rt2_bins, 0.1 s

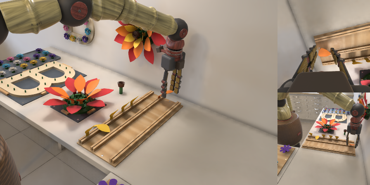R 841 -104 73, 7 5 -100, -100 -1 -7, 54. Base. Camera 53 -737 647, 59 62 -51, 74 -66 6

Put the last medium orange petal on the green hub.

0 128 128 127 128 128 128 151 128 128 128
